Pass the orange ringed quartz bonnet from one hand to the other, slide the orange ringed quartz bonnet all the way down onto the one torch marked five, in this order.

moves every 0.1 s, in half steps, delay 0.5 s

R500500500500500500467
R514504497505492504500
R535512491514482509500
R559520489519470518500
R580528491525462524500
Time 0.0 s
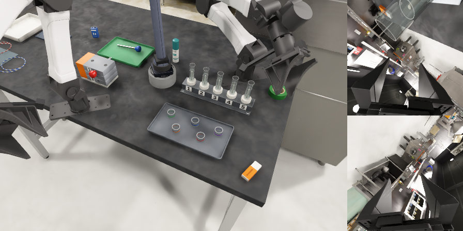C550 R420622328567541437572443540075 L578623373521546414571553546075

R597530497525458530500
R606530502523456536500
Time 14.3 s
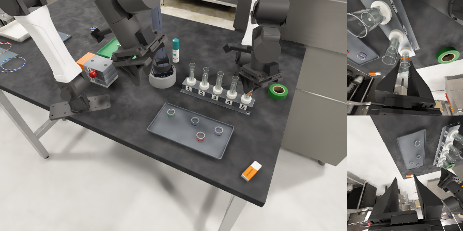C550 R480599361539590482543500590042 L558635389513597477588499547024

hold
L500512494498498499510
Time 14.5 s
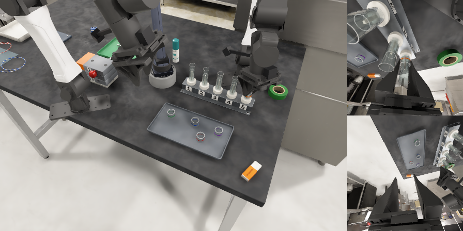C550 R480599361539590482543500590042 L558638389513596477589499546024

L500502494498498499508
L502478494496500499500
L502452494
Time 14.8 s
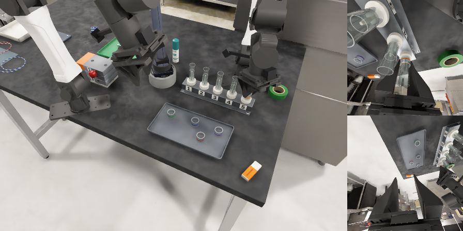C550 R480599361539590482543500590042 L558638389513596477589499546024

L501424492
L500410494496500501518
L497408503494500498500
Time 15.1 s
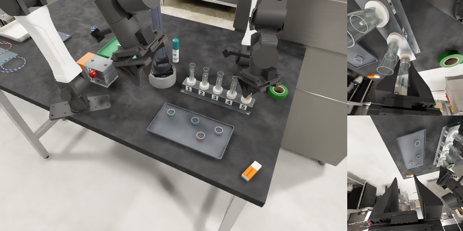C550 R480599361539590482543500590042 L558638389513596477589499546028

L493412512492500497500
L491426518492500497500
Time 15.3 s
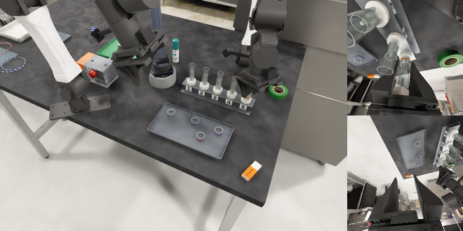C550 R480599361539590482543500590042 L559637389514596477588498547032

L492442516494500500500
L496466511
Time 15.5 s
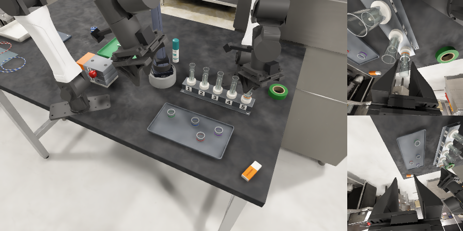C550 R480599361539590482543500590042 L559631389514596477588499547032

hold
hold
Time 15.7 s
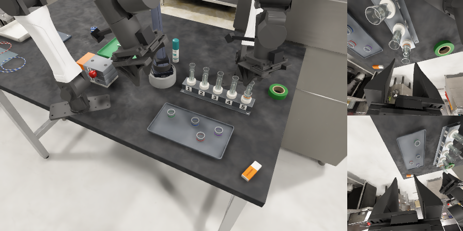C550 R480599361539590482543500590042 L558622389514596475588499547050

hold
hold
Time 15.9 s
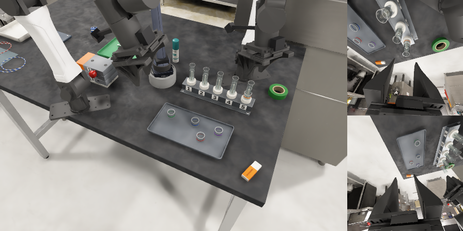C550 R480599361539590482543500590042 L557615390514595473589500547050

hold
hold
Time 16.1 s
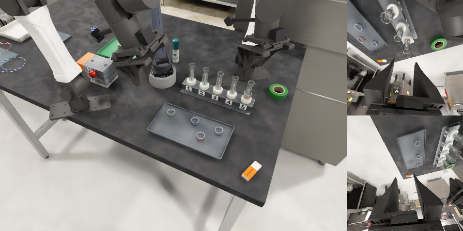C550 R480599361539590482543500590042 L557612391514595472589501546050

hold
hold
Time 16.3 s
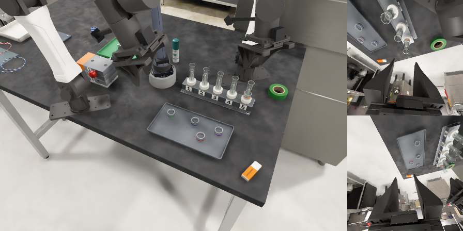C550 R480599361539590482543500590042 L557612392514595472589501546050

hold
hold
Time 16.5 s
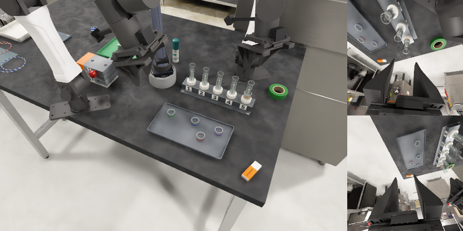C550 R480599361539590482543500590042 L557612392514595472589501546050

hold
hold
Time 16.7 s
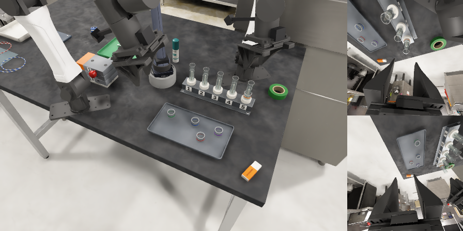C550 R480599361539590482543500590042 L557612392514595472589501546050

hold
L500494500
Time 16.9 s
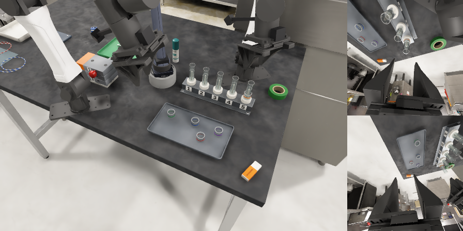C550 R480599361539590482543500590042 L557612392514595472589501546050

done
